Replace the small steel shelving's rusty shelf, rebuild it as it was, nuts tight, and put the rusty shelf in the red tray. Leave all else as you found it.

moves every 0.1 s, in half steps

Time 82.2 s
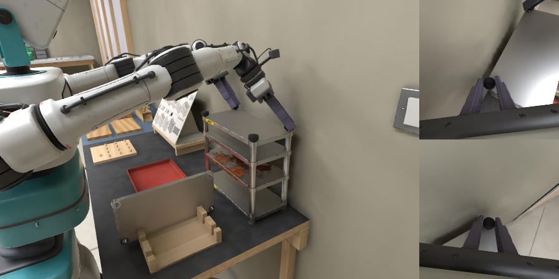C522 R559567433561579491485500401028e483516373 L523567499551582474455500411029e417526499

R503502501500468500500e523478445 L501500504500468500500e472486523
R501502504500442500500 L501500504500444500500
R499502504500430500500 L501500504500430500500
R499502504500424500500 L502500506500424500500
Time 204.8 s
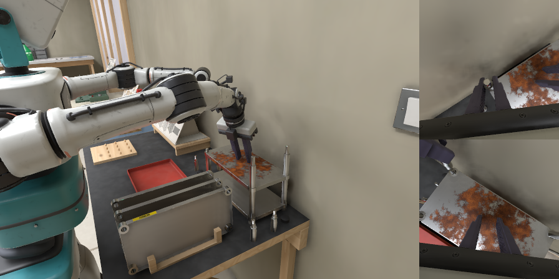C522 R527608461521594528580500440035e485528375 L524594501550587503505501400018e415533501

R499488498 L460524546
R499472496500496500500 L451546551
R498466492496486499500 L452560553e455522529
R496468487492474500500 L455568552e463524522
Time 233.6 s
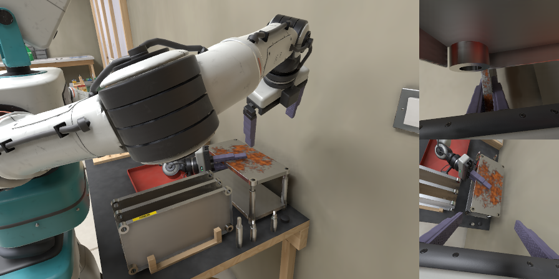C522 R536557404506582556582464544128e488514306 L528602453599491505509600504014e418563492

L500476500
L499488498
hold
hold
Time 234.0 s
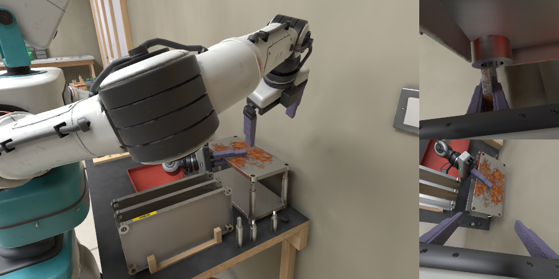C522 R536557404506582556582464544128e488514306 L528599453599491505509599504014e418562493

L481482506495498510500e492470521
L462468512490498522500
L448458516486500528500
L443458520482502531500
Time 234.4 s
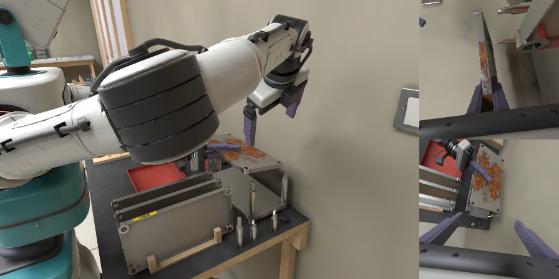C522 R536557404506582556582464544128e488514306 L521595456600507506494600497014e412552501

L444458522482500531500
L446460523484494528500e458426534
L452468521486482521500e483442514
L461478523488472516500
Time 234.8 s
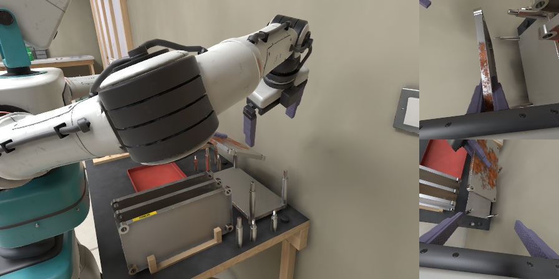C522 R536557404506582556582464544128e488514306 L509587461595530511473594482014e404536509

L465484521488468514500
L465484521488466514500
L462486520487464512500
L462486520487464512500e522484485
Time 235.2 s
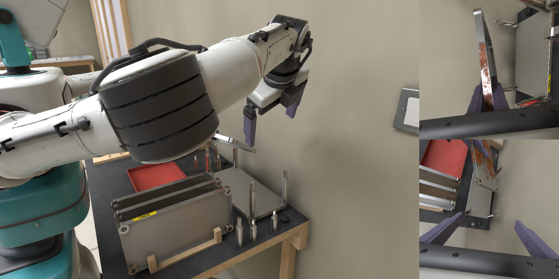C522 R536557404506582556582464544128e488514306 L501584466585542531469588465014e408533507

L462488520487464510500e521488485
L462488520486464509500e519492486
L462492518485462507500e521496485
L462490518485460507500e524496482
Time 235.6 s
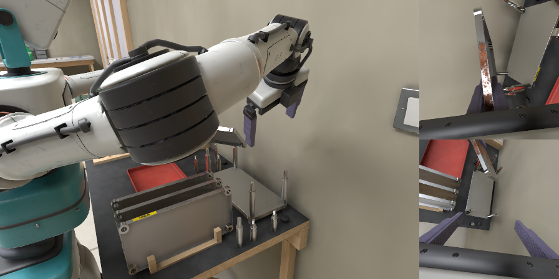C522 R536557404506582556582464544128e488514306 L493582471570553548475581447014e412531504

L461494516485460507500e521502485
L461496516484458503500e520500483
L459498515484458503500e516486485
L458496513486458502500e516466483
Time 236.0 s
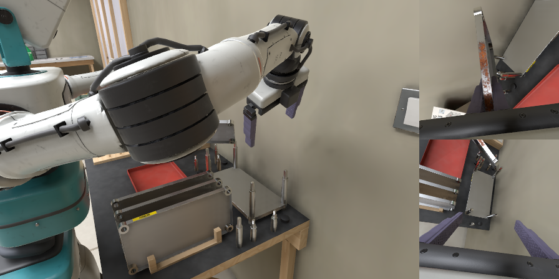C522 R536558404506582556582464544128e488514306 L484582474549563560492572431014e416530500

L458496513487456500500e514462483
L460500512487456498500e510462484
L458502513487456498500e506462486
L457502511489456497500e504462486
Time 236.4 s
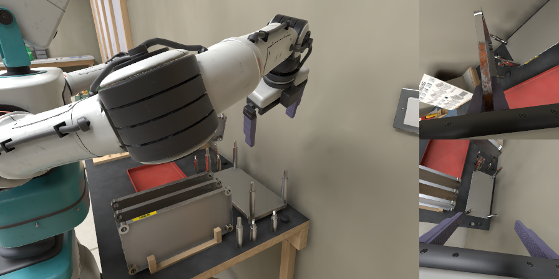C522 R536557404506582556582464544128e488514306 L475582477528569566518564425014e419522496

L459504509494456500500e509462481
L459504509498456501500e514466472
L458504507502456499500e513464473
L458506507502458499500e512466471
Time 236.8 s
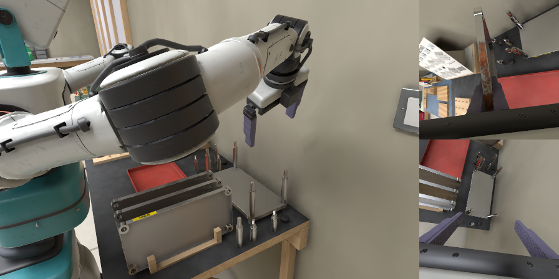C522 R536558404506582556582464544128e488514306 L465584480504571570544562435014e421514491

L459508504501458502500e510466472
L461510504499456503500e509472474
L461512502500456500500e507476477
L461512502500456500500e506488486
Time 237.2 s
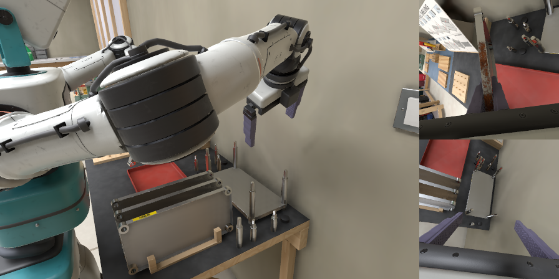C522 R536557404506582556582464544128e488514306 L456587481479571567563562454014e423508486

L462514499500456500500e504506499
L461516497500456500500e504518505
L461518497501458502500e501520510
L463520497501458502500e500522513
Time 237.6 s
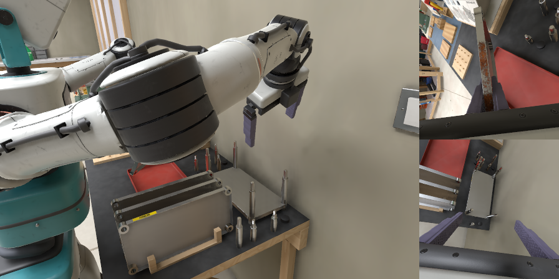C522 R536557404506582556582464544128e488514306 L448591481458571556575562478014e424511486

L465522496500456500500e497522516
L467522494500456500500e493522519
L466524492498458501500e491522519
L466526492498458501500e488522523
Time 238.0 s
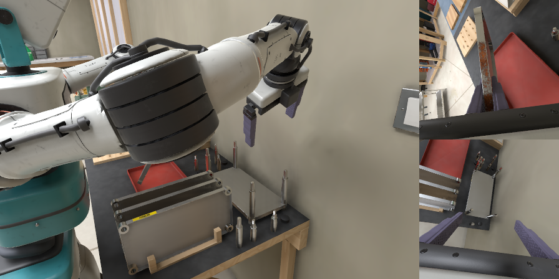C522 R536558404506582556582464544128e488514306 L440597480441571538578562505014e423516490

L470528491500456500500e486524523
L469530489501456502500e484524524
L467538489501462502500e482524524
L467544489500470500500e481526525
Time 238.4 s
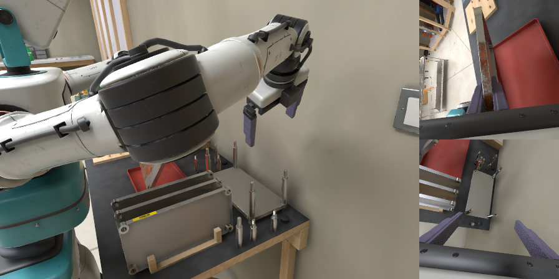C522 R536557404506582556582464544128e488514306 L433605477431571517572562531014e419522496

L470548491500484500500
L477544494498496501500
L488526495
hold
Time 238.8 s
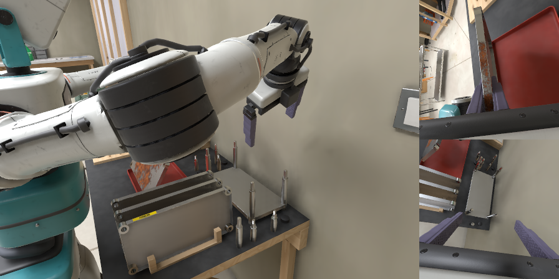C522 R536557404506582556582464544128e488514306 L428614476430571512569562536014e418527498

hold
hold
hold
L501514497500498500500
L503532495500496500500
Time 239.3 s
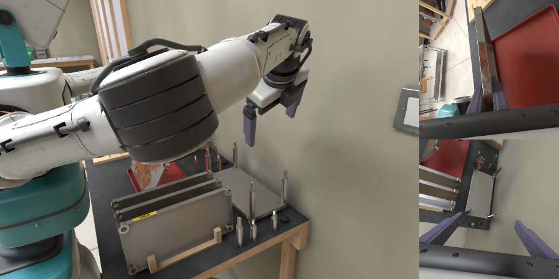C522 R536557404506582556582464544128e488514306 L428615476431571511570562536014e418528498

L503540495
L503538495500498500500
L501528497
L499518498500500500540
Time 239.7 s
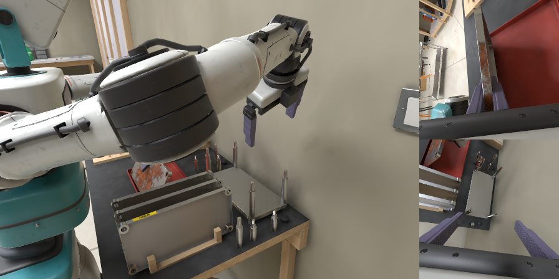C522 R536557404506582556582464544128e488514306 L428624475430571510568562538014e420534497

L499508498500500500540
L502500499500500500540
L502498499500500500540
L502498499499500498540
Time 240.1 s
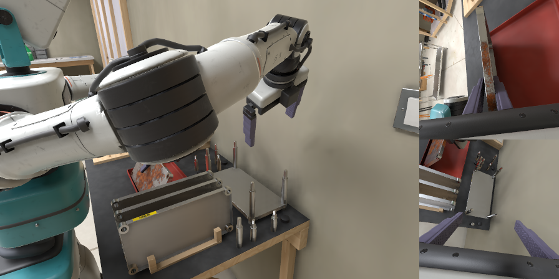C522 R536557404506582556582464544128e488514306 L428625475430570510568563538033e420535497

L500500500499500498540
L500500500502500499540
L500500500502500499540
L500500500500500500540
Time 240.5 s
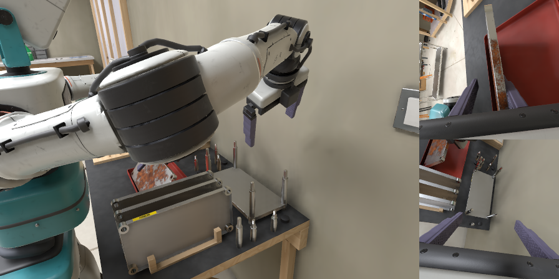C522 R536557404506582556582464544128e488514306 L428625475430571511568562538060e420535497

L500500500500500500540
hold
hold
L502500499499498496500
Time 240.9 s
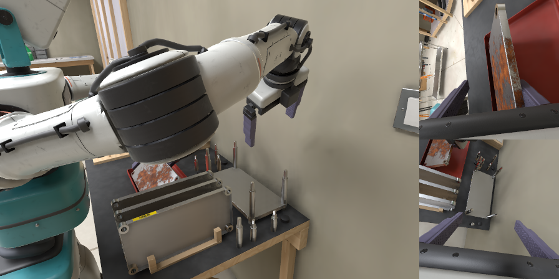C522 R536557404506582556582464544128e488514306 L428625475430570510568563538101e420535497

L510514499493494490500
L521528500488488483500
L528536502485482479500
L532536503485482478500
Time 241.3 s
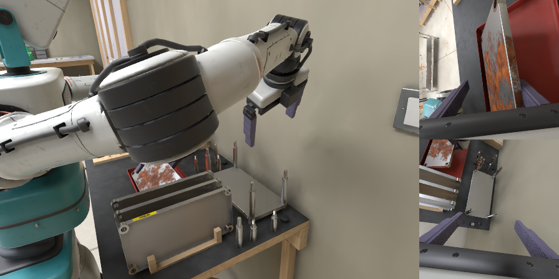C522 R536557404506582556582464544128e488514306 L432630475437578499571558539101e416537500

L533530504487486479500
L532522509491490484500
L531512511495494491500
L526502511496496495500
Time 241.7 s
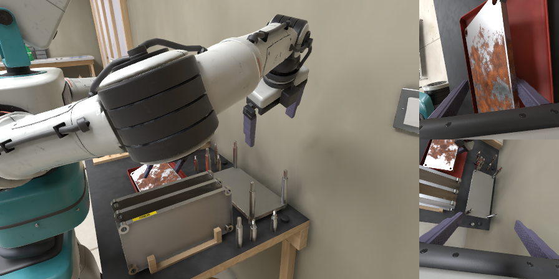C522 R536557404506582556582464544128e488514306 L439636477446583488574554541101e414540502

L522500510
L521500512
L523500512
L523498512
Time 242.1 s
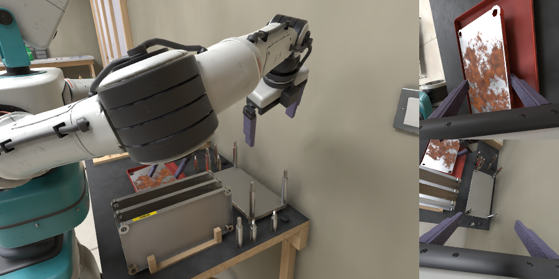C522 R536557404506582556582464544128e488514306 L444636479447584486574554540100e416542501

L523500514
L518500511
L512500505
hold
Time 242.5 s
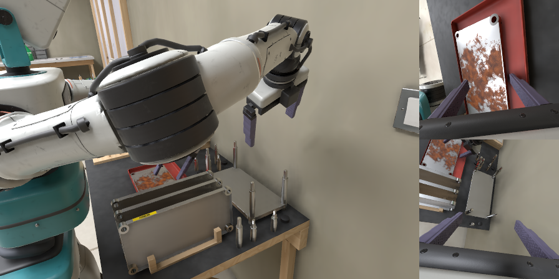C522 R536557404506582556582464544128e488514306 L448636481447584486574553541100e418543499

hold
hold
L512482505
L523464507e515480489
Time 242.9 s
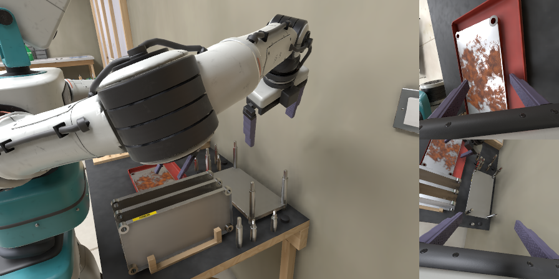C522 R536557404506582556582464544128e488514306 L450633482447584486574553541100e418542498

L527456506
L525454507498506501492
L524440511484526495500
R500500500 L521424514469550489483
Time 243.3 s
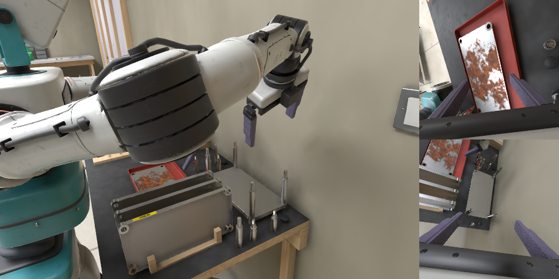C522 R536558404506582556582464544128e488514306 L455621484448584486581554525100e421537496

L501418516460564485500
L477420513453572485486
L461428510451576484500e447462539
L451438505453578483493e441466539
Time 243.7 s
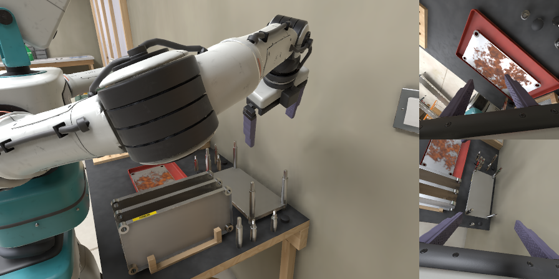C522 R536558404506582556582464544128e488514306 L450604486451586485583540460069e412529503

L449446497453576483500e440480537
L449452491453576483493e441488533
L452460486455578483500e446496527
L456464480455578483493e452498521
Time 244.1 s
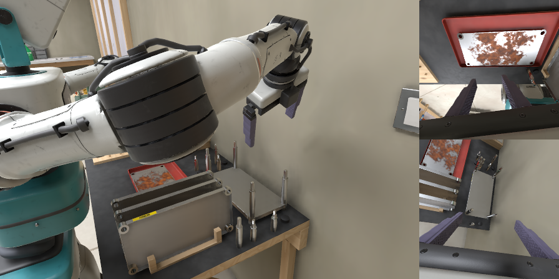C522 R536558404506582556582464544128e488514306 L439594484454587483546507411055e399526511

L464470471455578483500e463500516
L472476465454578481493e472502511
L479480460456578480500
L488484455458578480493
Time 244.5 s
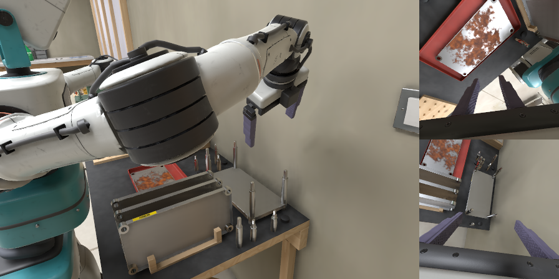C522 R536557404506582556582464544128e488514306 L433588476457588481486472405041e392526514

L500488448458578480500
L509494441458578480497
L520498435460578479500
L529500432459578477500e545510482
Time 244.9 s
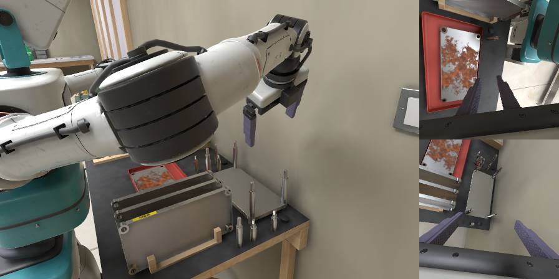C522 R536557404506582556582464544128e488514306 L436587463459589479431455443038e396530513

L538504427461580476500
L545508423461580476500
L555512420461578476500
L559514421463576474500
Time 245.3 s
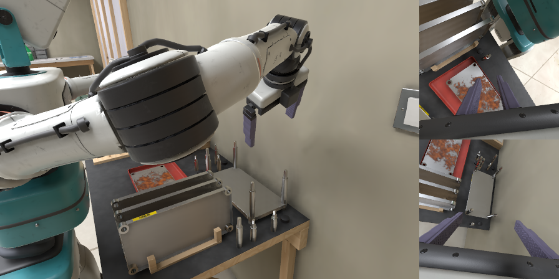C522 R536558404506582556582464544128e488514306 L447589445461589477408462508038e410534505

L561518420464574473500e562522451
L564520422467572475500e564522442
L566524423467574475500e562522437
L563528426466574473500
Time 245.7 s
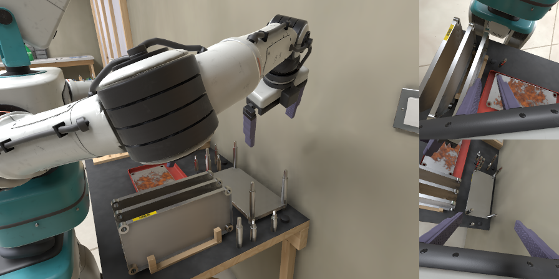C522 R536558404506582556582464544128e488514306 L460594428463590475425488565038e424539492

L547530437469570474500
L531526453474562477500
L517518474485536484500
hold
